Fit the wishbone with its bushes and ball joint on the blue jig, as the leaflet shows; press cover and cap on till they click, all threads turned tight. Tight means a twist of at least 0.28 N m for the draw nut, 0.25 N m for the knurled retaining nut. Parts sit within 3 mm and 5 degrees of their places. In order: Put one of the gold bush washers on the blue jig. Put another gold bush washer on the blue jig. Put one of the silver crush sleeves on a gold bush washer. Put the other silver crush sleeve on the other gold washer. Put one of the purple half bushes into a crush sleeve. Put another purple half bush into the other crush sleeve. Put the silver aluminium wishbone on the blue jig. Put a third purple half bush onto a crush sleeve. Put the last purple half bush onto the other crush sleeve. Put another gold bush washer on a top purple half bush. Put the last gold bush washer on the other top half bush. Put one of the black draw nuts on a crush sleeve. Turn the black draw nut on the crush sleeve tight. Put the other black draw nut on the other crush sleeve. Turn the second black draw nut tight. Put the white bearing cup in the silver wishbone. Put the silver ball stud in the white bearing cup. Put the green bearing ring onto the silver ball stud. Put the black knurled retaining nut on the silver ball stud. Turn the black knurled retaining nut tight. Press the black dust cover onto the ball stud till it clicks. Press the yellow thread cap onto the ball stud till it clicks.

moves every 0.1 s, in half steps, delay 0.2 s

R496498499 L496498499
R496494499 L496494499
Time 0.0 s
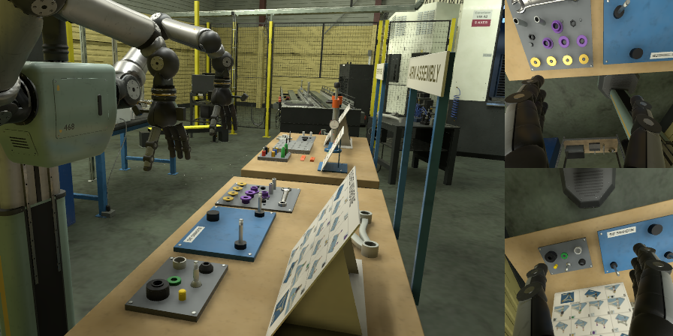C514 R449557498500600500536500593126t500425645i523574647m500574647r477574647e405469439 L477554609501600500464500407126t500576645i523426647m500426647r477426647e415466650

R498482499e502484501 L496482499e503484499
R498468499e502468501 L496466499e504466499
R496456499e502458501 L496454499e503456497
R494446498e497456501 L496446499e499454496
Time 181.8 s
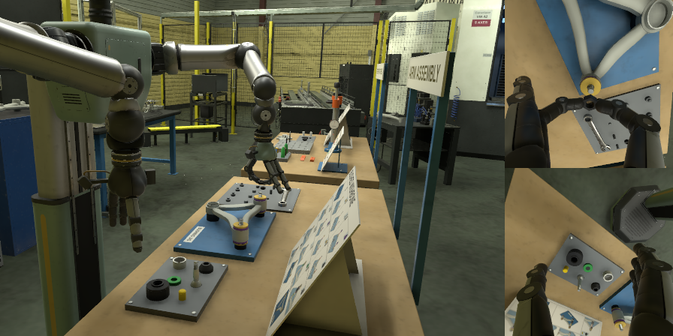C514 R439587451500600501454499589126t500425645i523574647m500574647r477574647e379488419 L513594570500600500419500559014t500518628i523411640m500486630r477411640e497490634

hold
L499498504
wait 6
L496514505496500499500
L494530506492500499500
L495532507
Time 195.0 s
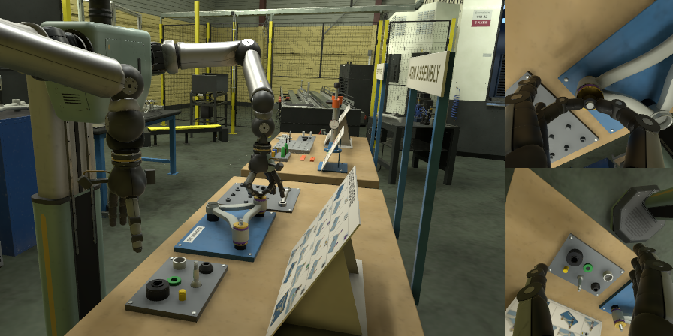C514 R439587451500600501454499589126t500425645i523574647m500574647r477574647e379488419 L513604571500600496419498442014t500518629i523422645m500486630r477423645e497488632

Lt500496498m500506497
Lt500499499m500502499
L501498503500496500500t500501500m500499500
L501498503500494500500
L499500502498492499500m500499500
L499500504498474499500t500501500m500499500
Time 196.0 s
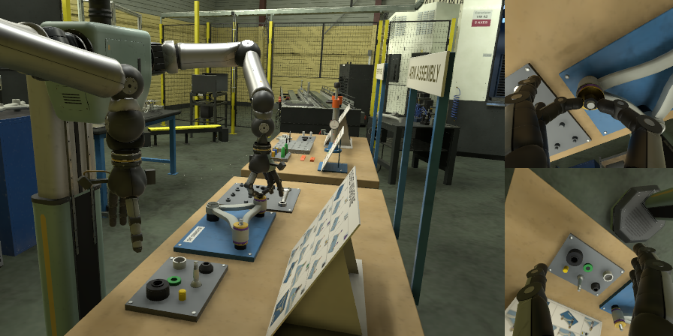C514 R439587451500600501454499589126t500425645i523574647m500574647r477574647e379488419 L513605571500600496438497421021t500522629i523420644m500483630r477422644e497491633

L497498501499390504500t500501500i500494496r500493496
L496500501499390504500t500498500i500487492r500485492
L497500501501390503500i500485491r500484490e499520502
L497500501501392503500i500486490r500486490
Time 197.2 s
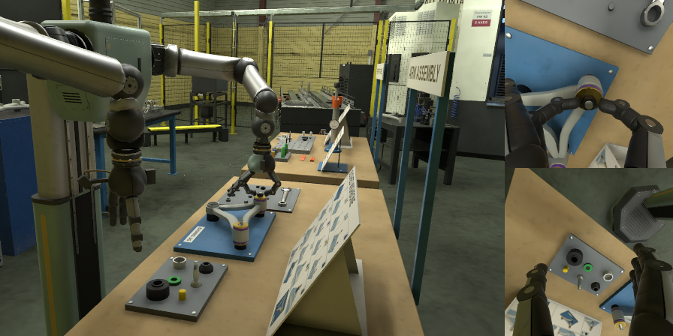C514 R439587451500600501454499589126t500425645i523574647m500574647r477574647e379488419 L513604571500600496597501524025t500522629i523398629m500480631r477398629e495506640

L499500502501390504500e502500494
L499498502499390502500e502496494
L499496502499390502500e501500498
L497500501499390504500e501498496
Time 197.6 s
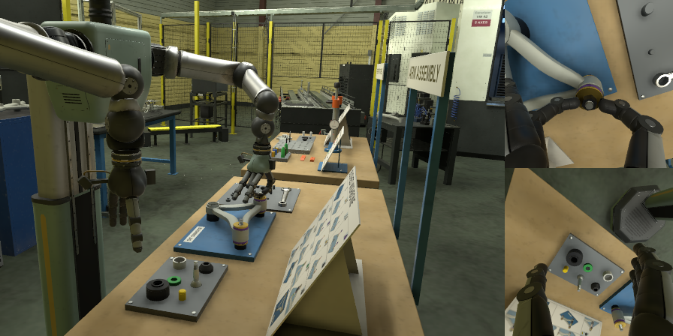C514 R439587451500600501454499589126t500425645i523574647m500574647r477574647e379488419 L513605571500600496547503588025t500522629i523398629m500480631r477398629e495507640

L499500502499390502500t500498500m500502500
L499498502501392503500t500495500m500505500e501498496
L499500504501390504500e501496496
L499496502499390502500t500496500m500504500
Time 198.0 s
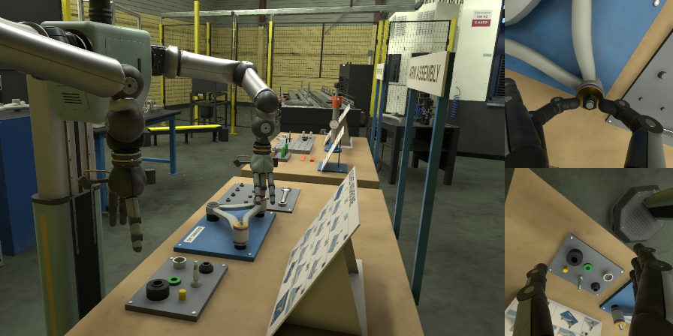C514 R439587451500600501454499589126t500425645i523574647m500574647r477574647e379488419 L513605571500600496466504594023t500522629i523398629m500481631r477398629e495507640

L497498501499398502500t500499498m500503498
L497500501499438502500t500496496i500503502m500508495r500502502e501506498
L499500502500486500500t500493495i500506505m500513492r500504504
L499498502501542498500t500494497i500506505m500511495r500506505
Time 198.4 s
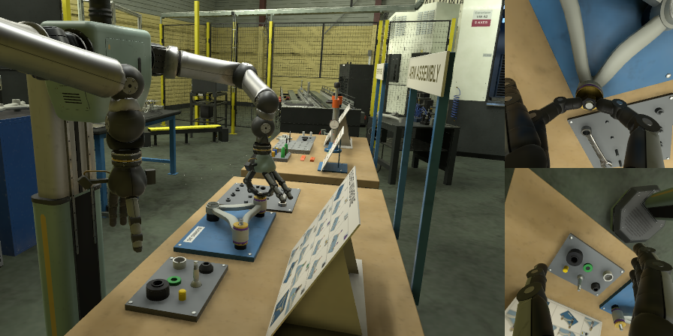C514 R439587451500600501454499589126t500425645i523574647m500574647r477574647e379488419 L513605571500600496411502545017t500519629i523398630m500484630r477398629e495509640

L497496501499586497500t500496499i500506505m500507498r500506505
L497496501499604497500i500506505m500506498r500506505
L497498503501608498500t500495498i500507505m500507497r500507505
L499498504501608498500t500494497i500507504m500509495r500507504e504480489
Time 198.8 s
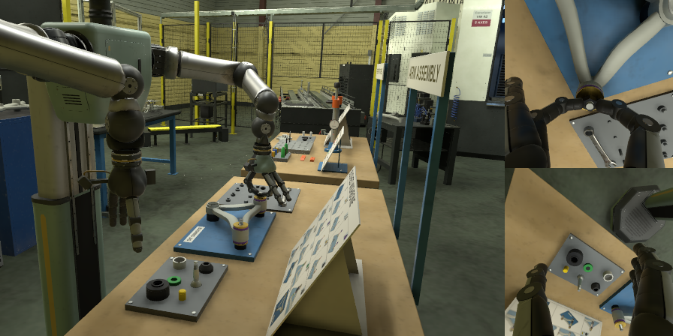C514 R439587451500600501454499589126t500425645i523574647m500574647r477574647e379489419 L513605570500600496434503575015t500518628i523405635m500486630r477404634e495507640

L499498504499606497500t500494497i500504503m500511494r500507504
L499498504499606497500t500493496i500505503m500512493r500507504e503476491
L499498504499606496500i500505503m500513493r500507504
L499498504499606496500i500502501r500507504
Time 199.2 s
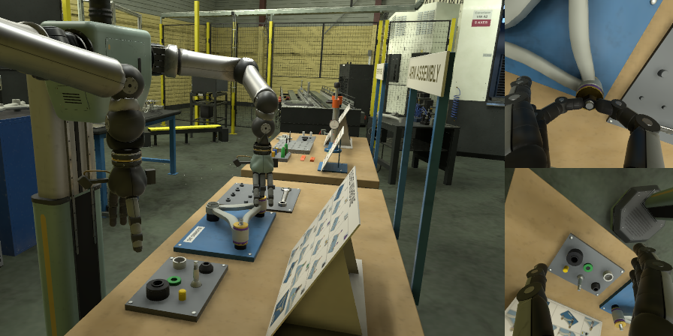C514 R439587451500600501454499589126t500425645i523574647m500574647r477574647e379488419 L513605570499600496509504599014t500518628i523411640m500486630r477412640e496502638

L499498504499606497500t500492496i500502501m500514493r500506503
L499498504501606498500i500502501r500505502
L501498504501606496500
L501498504499606497500
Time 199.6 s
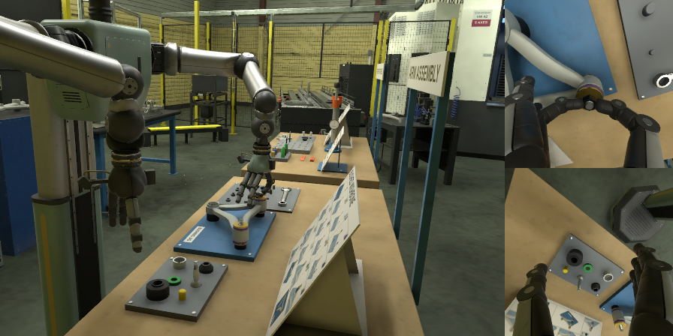C514 R439587451500600501454499589126t500425645i523574647m500574647r477574647e380487419 L513605570500600496578503562014t500517628i523415642m500486630r477420644e496498637

L501498504499606497500t500493497i500502501m500513494
L501498504499606496500m500512494
L501498504499608496500t500494497m500511494e502476484
L501498504499608497500t500494497
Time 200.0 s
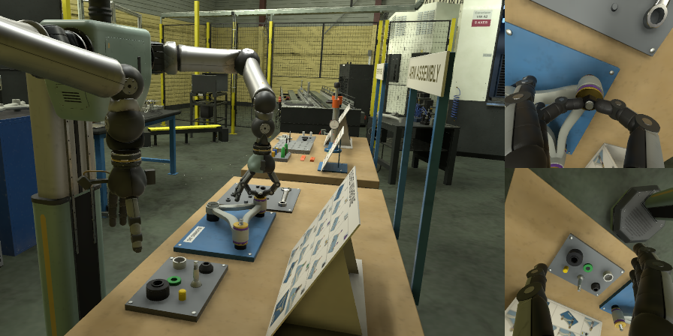C514 R439587451500600501454499589126t500425645i523574647m500574647r477574647e380487419 L512605570500600496599500488014t500517628i523418643m500486630r477422645e497495635

L501498504499606497500i500501500m500510495
L502498505499606496500t500495497
L501498504499606496500i500501500e500494494
L501498504499606497500i500503501e500500500
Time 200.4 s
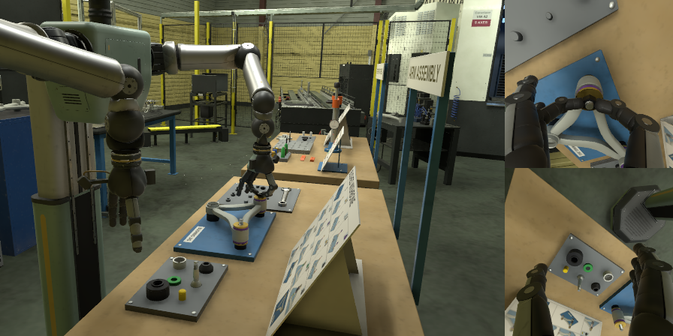C514 R439587451500600501454499589126t500425645i523574647m500574647r477574647e379488419 L512605570500600496559497420014t500517629i523419644m500486630r477422645e497489632

L501498504499606497500e500504500
L501498503499606497500e501502498
L501498503499606497500e501502498
L501498503499606497500e501500498
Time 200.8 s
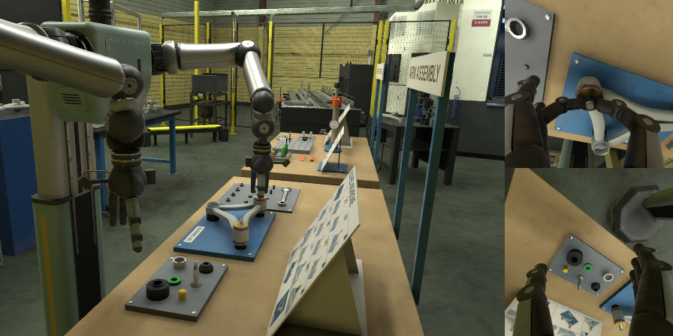C514 R439587451500600501454499589126t500425645i523574647m500574647r477574647e379488419 L513605571500600496483496402014t500518629i523422645m500486630r477422645e497489633

L501498503499598496500
L499498504501562498500
L499498504500522500500
hold
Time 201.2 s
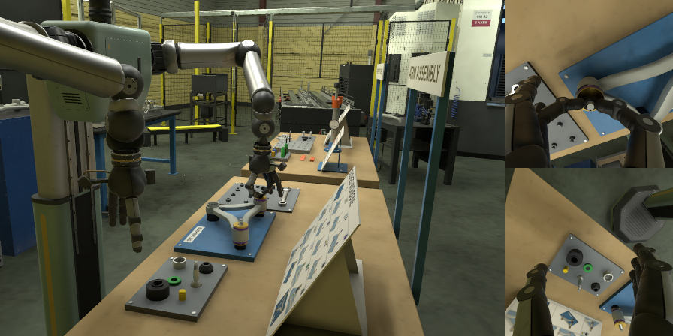C514 R439587451500600501454499589126t500425645i523574647m500574647r477574647e379488419 L513605571500600496421498438014t500519629i523422645m500487630r477422645e497488631

hold
Lt500497499m500504498
L499498504500498500500t500499500m500501500
L499498504500496500500t500501500m500499500
L499500504500492500500
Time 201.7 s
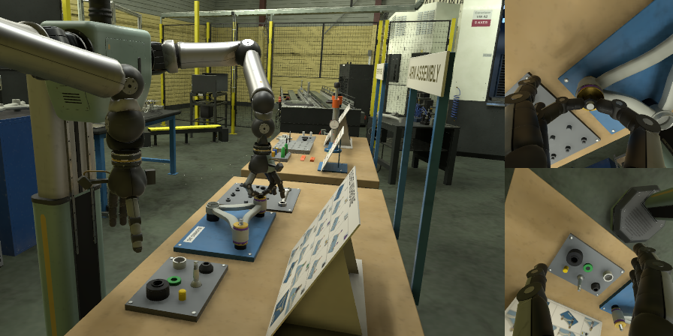C514 R439587451500600501454499589126t500425645i523574647m500574647r477574647e379488419 L513605571500600496419498442015t500519629i523422645m500486630r477422645e497488631

L499500504500474500500t500501499m500499499
L499500502499450502500i500498499m500498500r500498499
L499498502499422502500t500504499m500495500
L497498501499400502500t500505499m500496500
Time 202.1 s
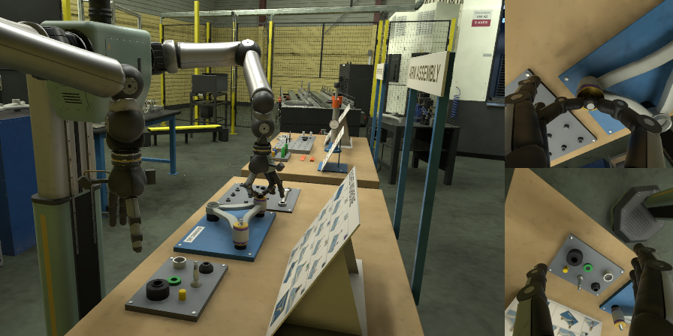C514 R439587451500600501454499589126t500425645i523574647m500574647r477574647e379488419 L513605571500600497428498430018t500521629i523422645m500485630r477422645e497490632

L497500503499392502500t500504500
L497500503499392502500t500501500i500493497m500498500r500493497
L497498501499390502500t500498500i500487493r500485492
L497498501501390503500i500486492r500486492e499522504
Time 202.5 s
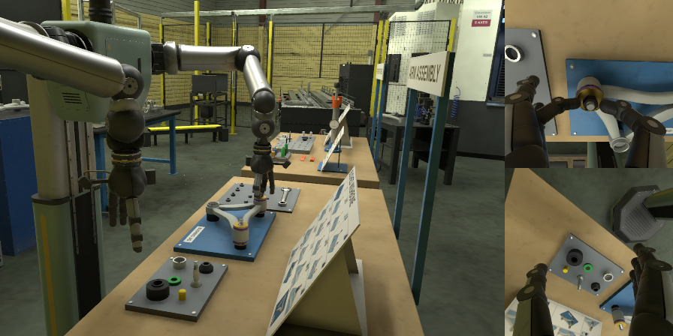C514 R439587451500600501454499589126t500425645i523574647m500574647r477574647e379488419 L513605571500600496494496400026t500525628i523420644m500481630r477421644e497495636

L496500501501390504500i500487491r500487491
L496498499499390502500i500490492r500490492
L498498499499390502500i500493494r500492494e499518504
L499498502499390502500i500495496r500495496
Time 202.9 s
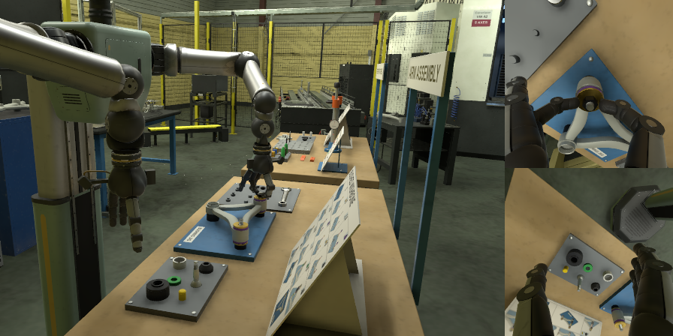C514 R439587451500600501454499589126t500425645i523574647m500574647r477574647e379488419 L513605571500600496570498429025t500523628i523404635m500480630r477404635e496501638

L499500502501390503500
L497500501501390504500
L497500501499390504500r500498498
L499498502499390502500e497516501
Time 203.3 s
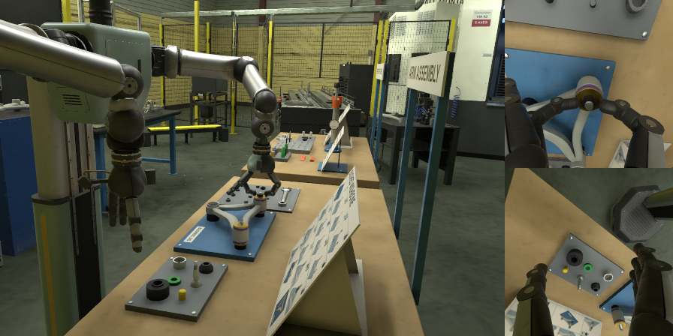C514 R439587451500600501454499589126t500425645i523574647m500574647r477574647e379489419 L513605571500600497600500504025t500523628i523397629m500480630r477399631e496505639

L497498501501390503500
L498498499501390503500e501496496
L497500501501390503500
L500496500499390502500e499506496
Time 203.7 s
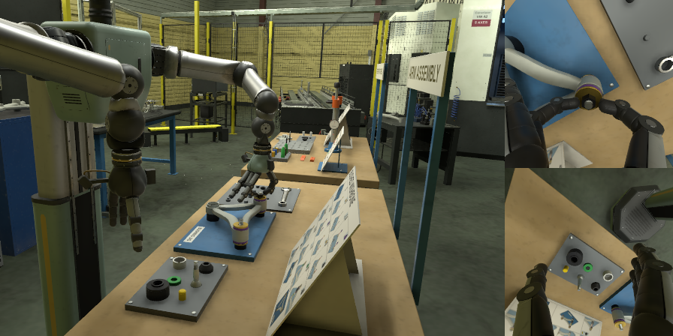C514 R439587451500600501454499589126t500425645i523574647m500574647r477574647e379488419 L512605571499600496565503576025t500523628i523398629m500480630r477399631e495507640

L499500504499388502500e500496500
L499500502499388502500t500498500m500501500r500498498
L499500502499390504500t500495500m500505500e501502496
L499498504499390504500e501496496
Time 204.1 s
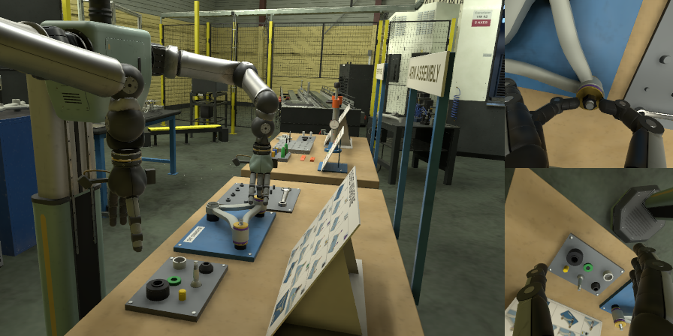C514 R439588451500600501454499589126t500425645i523574647m500574647r477574647e379489419 L513605571500600496487504599025t500523628i523398629m500480630r477399631e495508640

L499496504501390503500m500505500
L497498501501396503500t500501500m500501500
L497500501499436502500t500491495i500502501m500517490r500499499
L499500502500478500500t500481487i500504504m500530476r500502501
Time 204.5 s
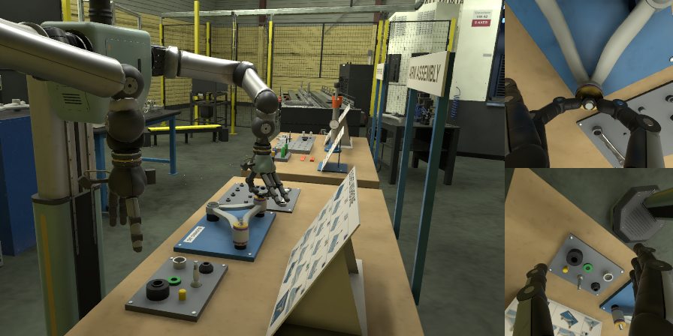C514 R439587451500600501454499589126t500425645i523574647m500574647r477574647e379488419 L513605571500600496418502557018t500519629i523398629m500483631r477400632e495509640

Lt500475481i500506505m500535465r500505504
Lt500477483i500506505m500534469r500506505
L497498503498508499500t500478485i500506505m500533473r500507505
L499498504498544499500t500481488i500506505m500529478r500508505e503486497
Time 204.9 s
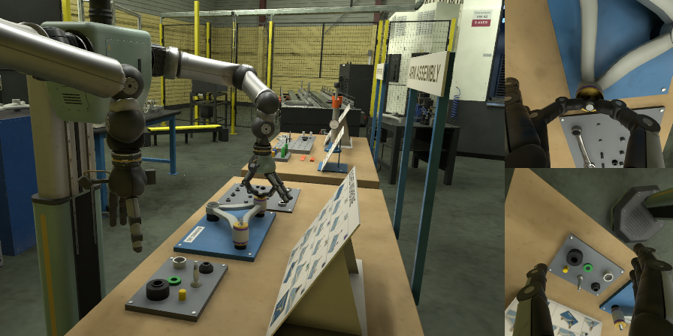C514 R439587451500600501454499589126t500425645i523574647m500574647r477574647e379488419 L513605570500600496409501541013t500517628i523402633m500486629r477406636e495510640

L499498504501584498500t500484491i500507505m500526483
L499498504501602496500t500487492i500507505m500523485r500505503
L499498504499604497500t500484490m500526481r500504502
L499498504499606497500t500481488i500502501m500530477e505478491
